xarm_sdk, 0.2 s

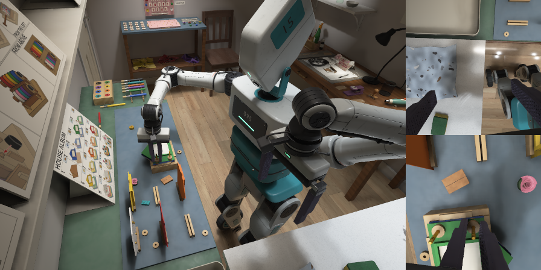R 445 -219 81, 1 0 -100, 91 -43 0, 20. L 287 334 403, 0 0 -100, 0 -100 0, 128. Base. Camera 634 570 912, -36 -67 -65, -89 45 3
right.set_servo_cartesian([444.6, -219.1, 80.9, 179.8, -0.3, 64.8])
right.set_gripper_position(134)
left.set_servo_cartesian([286.8, 334.1, 403.1, 180.0, 0.0, 0.0])
left.set_gripper_position(850)
base.move(0.0, 0.0, 0.0)

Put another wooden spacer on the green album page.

right.set_servo_cartesian([444.7, -219.2, 81.1, 179.8, -0.3, 64.5])
right.set_gripper_position(200)
